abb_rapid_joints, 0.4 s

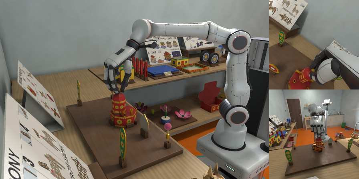R joints 37 2 87 4 70 -59, 570 -263 196, 3 1 -100, 100 -7 3, 8, tips 21 50 177, 33 78 178, 9 80 178, -14 61 80, -31 59 72. Torso joints 221. Base. Camera 985 511 542, -50 -78 -37, -84 54 0
MoveAbsJ [37.1,1.9,86.8,4.5,70.4,-58.6], vmax, fine, tool0;
g_MoveTo 8.0;
Set_thumb [21.3,49.8,176.6];
Set_index [33.2,78.3,178.4];
Set_middle [8.6,79.8,178.1];
Set_ring [-14.1,60.7,79.8];
Set_little [-31.2,59.5,72.3];
Set_torso [221.0];
Set_base [0.0,0.0,0.0];

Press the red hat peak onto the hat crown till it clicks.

MoveAbsJ [37.1,1.8,87.8,5.0,69.4,-58.7], vmax, fine, tool0;
g_MoveTo 0.0;
Set_thumb [21.8,57.5,174.5];
Set_index [32.4,74.7,177.2];
Set_middle [8.1,74.0,175.3];
Set_ring [-14.3,61.0,79.6];
Set_little [-30.6,59.2,72.6];
Set_base [-0.2,0.0,0.0];
